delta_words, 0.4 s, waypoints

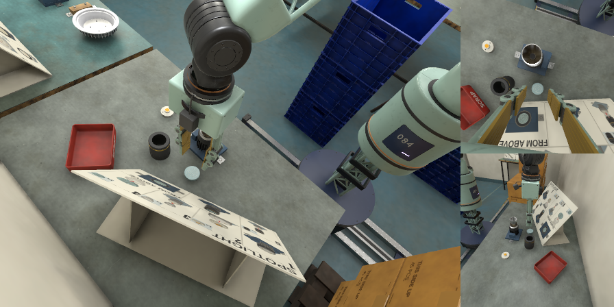R 19 565 336, -1 100 0, 84 1 -54, 61. Base. Camera 678, 16 84 51, 98 -19 0

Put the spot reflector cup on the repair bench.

R right 22 up 62 away 68 tipright 1
